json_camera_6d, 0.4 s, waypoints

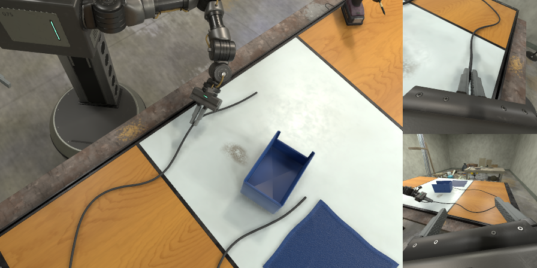R -620 -114 1084, 81 58 -6, -51 65 -57, 110. L -26 -46 1392, -45 87 19, -85 -49 20, 6. Camera 1312, 4 -44 -90
{"right": {"position": [-0.620, -0.114, 1.084], "rotation": [0.290, -0.490, -0.822, -0.505, 0.651, -0.567], "gripper": 0.110}, "left": {"position": [-0.026, -0.046, 1.392], "rotation": [-0.265, 0.071, -0.962, -0.851, -0.487, 0.198], "gripper": 0.006}}

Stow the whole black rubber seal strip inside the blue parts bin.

{"right": {"position": [-0.620, -0.114, 1.084], "rotation": [0.290, -0.490, -0.822, -0.505, 0.651, -0.567], "gripper": 0.110}, "left": {"position": [-0.091, 0.031, 1.271], "rotation": [-0.145, 0.063, -0.987, -0.942, -0.315, 0.118], "gripper": 0.000}}
